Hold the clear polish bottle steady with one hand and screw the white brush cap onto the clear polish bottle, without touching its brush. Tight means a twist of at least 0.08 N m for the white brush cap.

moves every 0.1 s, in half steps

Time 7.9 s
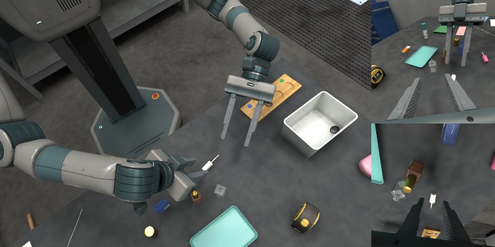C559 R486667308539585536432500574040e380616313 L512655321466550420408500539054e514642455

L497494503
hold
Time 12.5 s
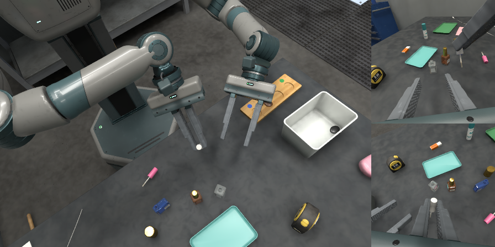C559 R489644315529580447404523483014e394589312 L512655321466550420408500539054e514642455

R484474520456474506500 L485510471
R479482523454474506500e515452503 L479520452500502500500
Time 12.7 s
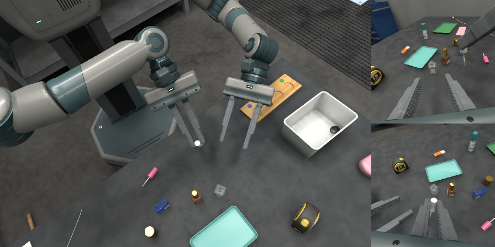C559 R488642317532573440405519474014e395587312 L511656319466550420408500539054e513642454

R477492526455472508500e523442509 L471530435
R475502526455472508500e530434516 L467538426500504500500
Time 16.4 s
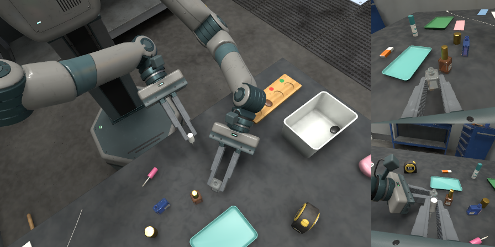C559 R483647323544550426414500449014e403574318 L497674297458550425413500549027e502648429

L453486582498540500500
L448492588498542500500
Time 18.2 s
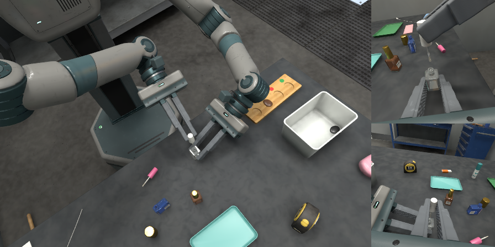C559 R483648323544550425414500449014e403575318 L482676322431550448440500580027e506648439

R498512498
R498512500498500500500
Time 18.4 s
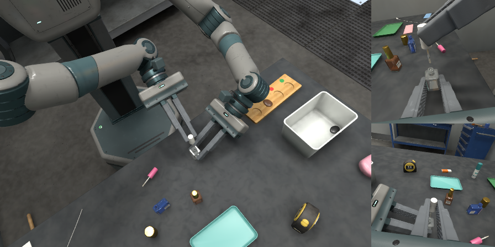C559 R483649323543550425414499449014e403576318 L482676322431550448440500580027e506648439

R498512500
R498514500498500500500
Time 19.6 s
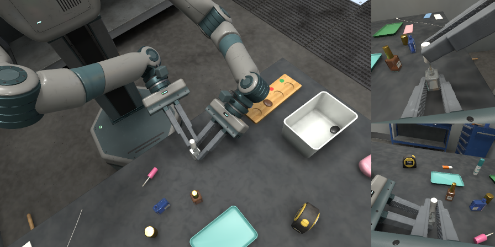C559 R483656323543550425414498450014e404581320 L482676322431550448440500580027e506648439

R498514500
R496514501
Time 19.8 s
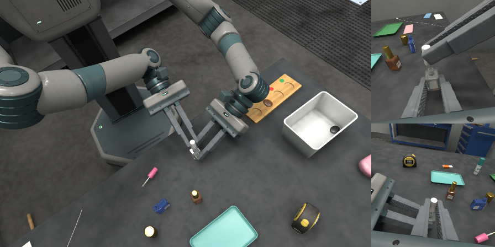C559 R483658323543549425414498449014e404581320 L482676322431550448440500580027e506648439

R496514501
R496514501
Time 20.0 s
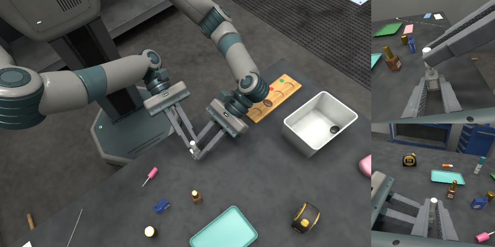C559 R483659323543549425414498449014e404582320 L482676322431550448440500580027e506648439

R498512500
R498512500
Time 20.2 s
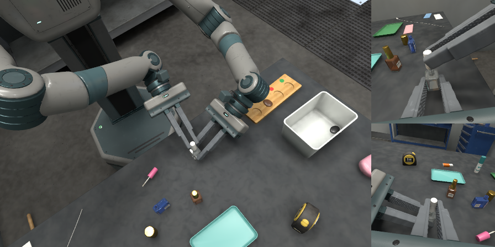C559 R483660323543550425414498449014e404583320 L482676322431550448440500580027e506648439

R498512500
R498514502
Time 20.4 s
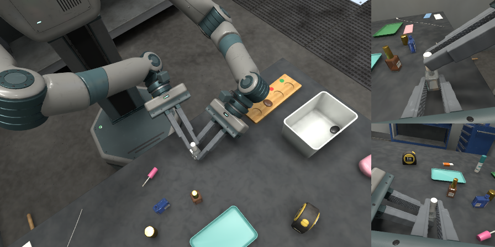C559 R483661323543550425414498450014e405584320 L482676322431550448440500580027e506648439

R498514502
R496514501
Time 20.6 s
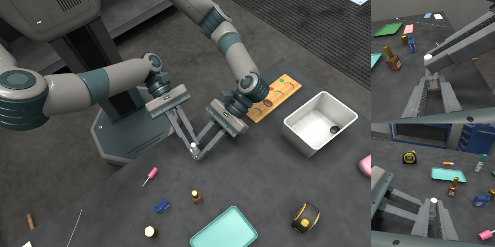C559 R483663323543550425414498449014e405585321 L482676322431550448440500580027e506648439

R496510501
hold
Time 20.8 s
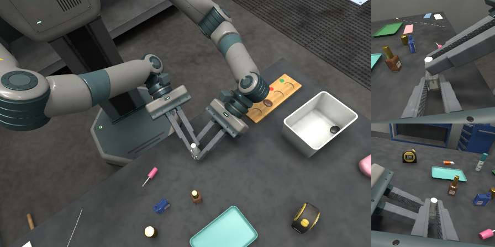C559 R483664323543549425414498449014e405586321 L482676322431550448440500580027e506648439

hold
R498498500500500500500
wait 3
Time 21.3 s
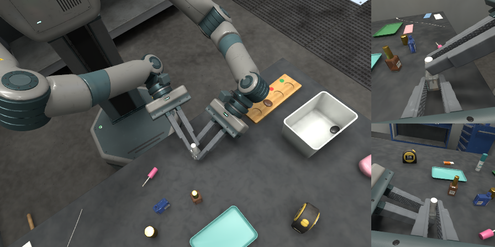C559 R483664323543549425414498449014e405586321 L482676322431550448440500580027e506648439

hold
R498498500500500500512
hold
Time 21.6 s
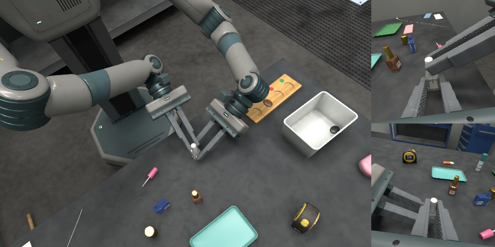C559 R483664323543549425414498449016e405586321 L482676322431550448440500580027e506648439

hold
hold
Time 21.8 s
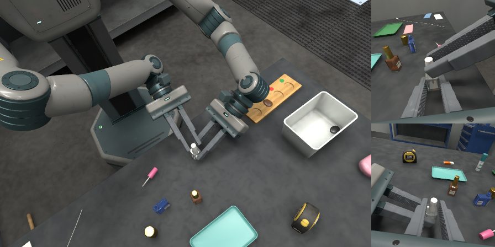C559 R483664323543549425414498449026e405586321 L482676322431550448440500580027e506648439

R496498501504500501500
R496500501512500506500
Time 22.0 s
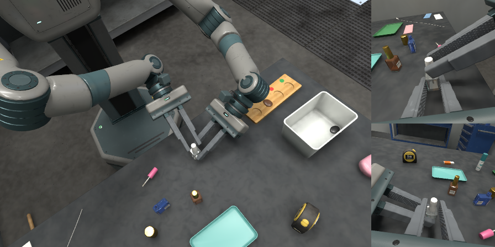C559 R483664323543550425414498449026e405586321 L482676322431550448440500580027e506648439

R496502499521500512500
R498504498531500518500
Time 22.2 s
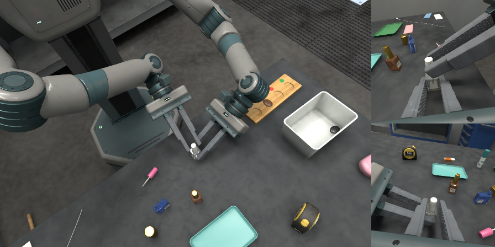C559 R483664323541556428414498449026e404584320 L482676322431550448440500580027e506648439

R498502498535500521500
R498500500540500522500
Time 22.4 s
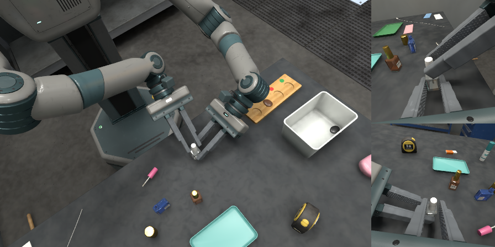C559 R483665322537565434414498449026e402582318 L482676322431550448440500580027e506648439

R498500502540500524500
R498500502542500523500
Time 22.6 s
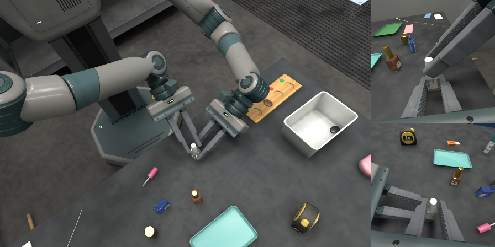C559 R483665322533574441414498449026e400580316 L482676322431550448440500580027e506648439

R498500502542500523500
R498498502542500521500
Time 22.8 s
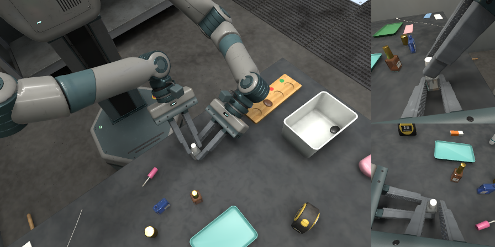C559 R483665322528582450414498449026e398579314 L482676322431550448440500580027e506648440

R498498502542500521500
R497498503542500521500
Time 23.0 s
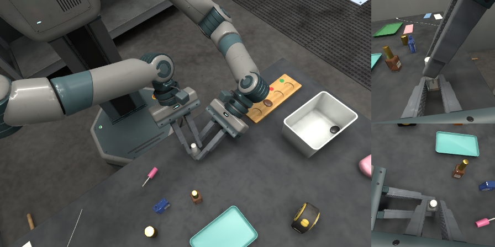C559 R483665322522589459414498449026e397578313 L482676322431550448440500580027e506648440

R496498501542500523500
R497498503542500523500
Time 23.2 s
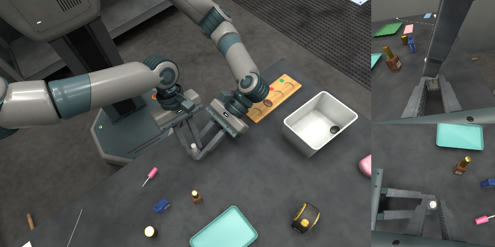C559 R483665322516594470414499449026e396578312 L482676322431550448440500580027e506648440

R498498502542500523500
R498498502542500521500
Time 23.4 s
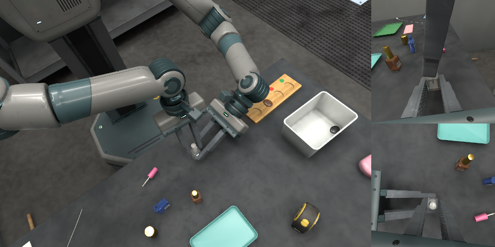C559 R483665322510598481414499449026e397578313 L482676322431550448440500580027e506648440

R497498503539500520500
R497498503535500517500
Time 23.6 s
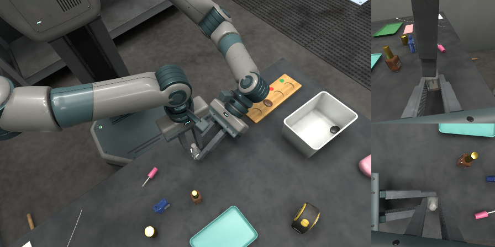C559 R483665323505600491414500449026e397580313 L482676322431550448440500580027e506648440

R497498503525500513500
hold
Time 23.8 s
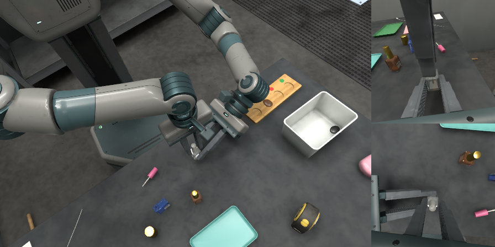C559 R483665323501600498414500449026e399582315 L482676322431550448440500580027e506648440

hold
hold
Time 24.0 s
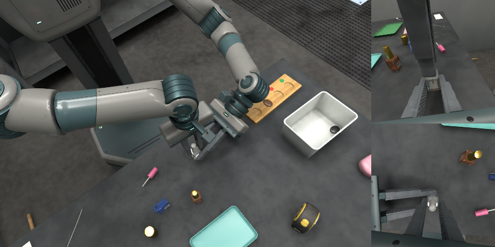C559 R483665323500600500414500449026e399582315 L482676322431550448440500580027e506648440

hold
hold
R498498502500500500483
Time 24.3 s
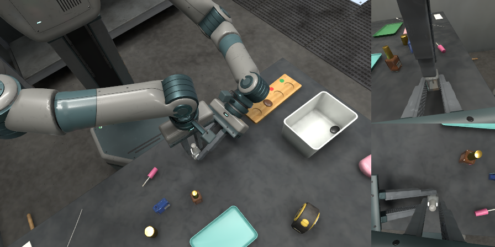C559 R483665323500600500414500449026e399582315 L482676322431550448440500580027e506648440

hold
hold
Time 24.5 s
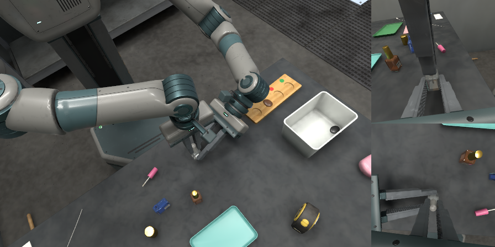C559 R483665323500600500414500449015e400582315 L482676322431550448440500580027e506648440

hold
R496498501500514500500
R496498501500540500500
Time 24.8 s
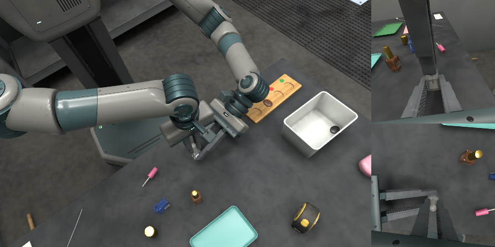C559 R483665323500600500413500450015e400582315 L482676322431550448440500580027e506648440

R496498501500572500500
R496498501500604500500
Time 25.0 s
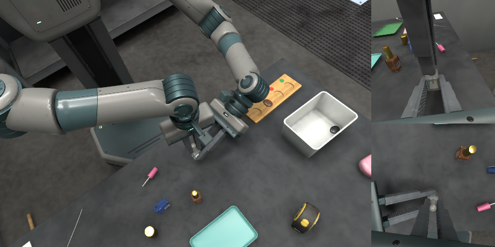C559 R483665323500600500407500464015e400582315 L482676322431550448440500580027e506648440

R496498501500624500500
R498498500500636500500
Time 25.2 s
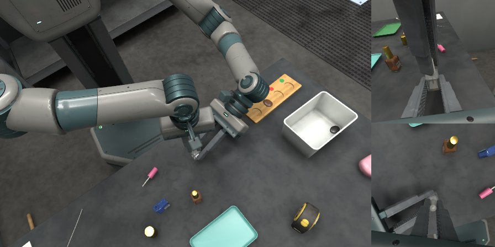C559 R483665323500600500400500495015e400582316 L482676322431550448440500580027e506648440

R498498500500640500500
R498498500500644500500
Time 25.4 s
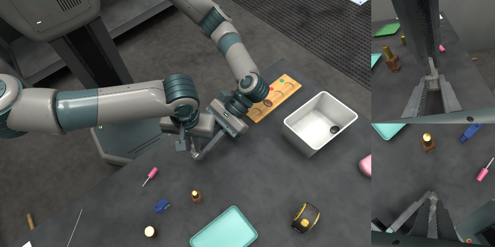C559 R483665323499600500405499532015e400583316 L482676322431550448440500580027e506648440

R496498501500644498500
R496498501500644498500
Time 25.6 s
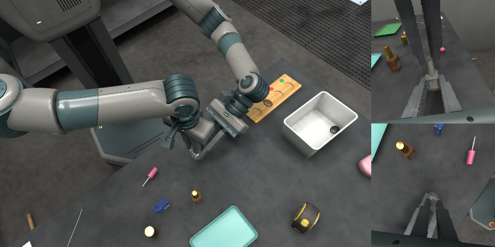C559 R483666323499600500424500565015e400583316 L483676322431550448440500580027e506648439

R496498501500644498500
R498498500500644500500
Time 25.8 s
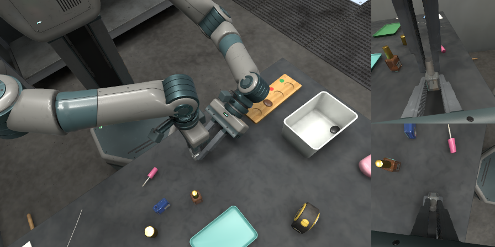C559 R483666323500600500455500589015e399583315 L482676322431550448440500580027e506648440

R498498500500644500500
R498498500500644500500
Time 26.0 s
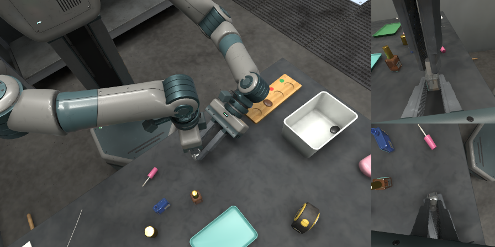C559 R483666323499600500492500600015e400583316 L482676322431550448440500580027e506648440

R498498500500644498500
R496498501500644498500
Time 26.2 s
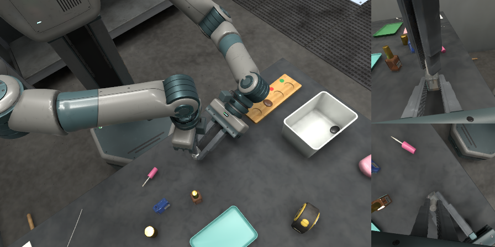C559 R483666323499600500530500595015e400583316 L483676322431550448440500580027e506648440

R496498501500644498500
R496498501500644500500
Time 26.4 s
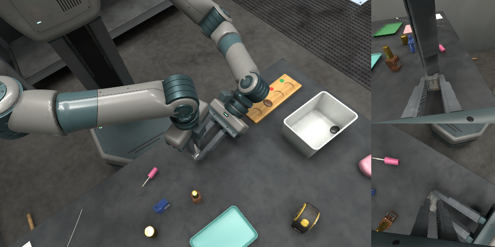C559 R483666323500600500564500577015e399584315 L482676322431550448440500580027e506648439

R498498500500644500500
R498498500500644500500
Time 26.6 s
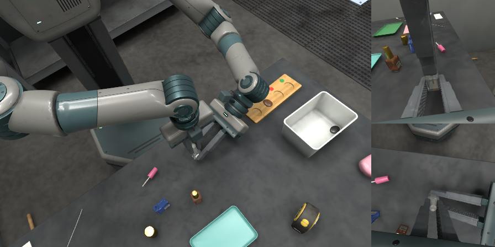C559 R483666323500600500588500547015e399584316 L482676322431550448440500580027e506648439

R498498500500644498500
R496498501500644498500
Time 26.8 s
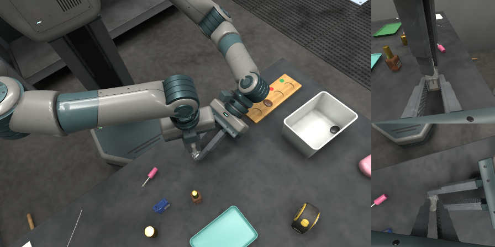C559 R483666323500600500600500510015e399584316 L483676322431550448440500580027e506648439

R496498501500644498500
R496498501500644500500
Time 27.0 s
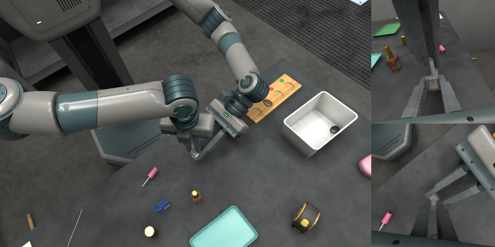C559 R483666323500600500596500471015e399585315 L482676322431550448440500580027e506648439

R498498500500632500500
R498498500500612500500
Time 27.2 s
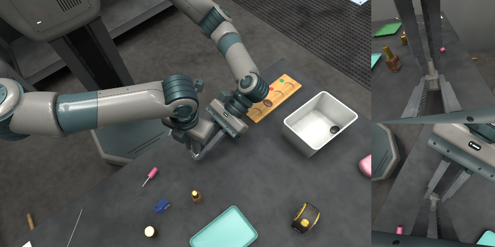C559 R483666323500600500578500438015e399585315 L482676322431550448440500580027e506648440

R498498500500580500500
R496498501500548500500
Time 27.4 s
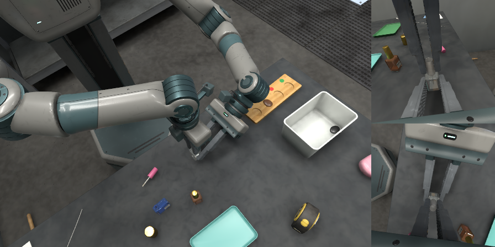C559 R483666323500600500560500420015e399585316 L482676322431550448440500580027e506648440

hold
hold
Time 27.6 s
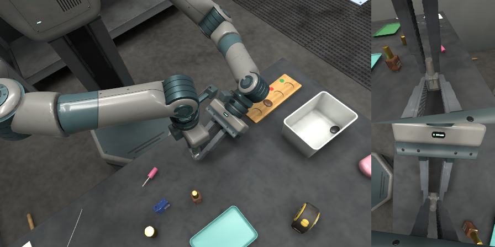C559 R483666323500600500552500415015e399586316 L482676322431550448440500580027e506648440

hold
hold
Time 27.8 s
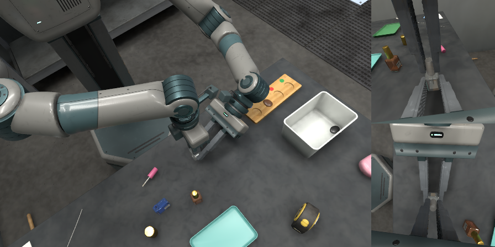C559 R483666323500600500551500414015e399586316 L482676322431550448440500580027e506648440

hold
R498496500500500500510
